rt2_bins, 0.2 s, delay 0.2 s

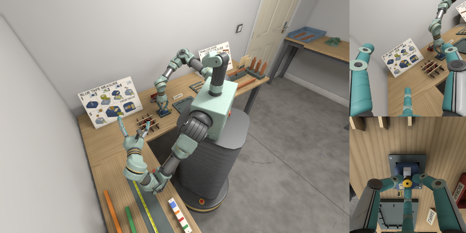R 462 -146 59, 0 0 -100, 49 -87 0, 24, tips 0 -20 147, 18 10 147, -17 10 147. L 340 320 372, 66 -75 -7, -75 -66 3, 142, tips 0 82 147, 71 -41 147, -71 -41 147. Base. Camera -97 663 979, 33 -60 -73, -89 -45 -3

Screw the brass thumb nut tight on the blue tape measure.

0 128 128 129 129 127 208 213 128 128 128 128 128 128 128 128 128 128 128 128 128 128 128 0 128 128 128 128 128 128 128 128 128 128 128 128
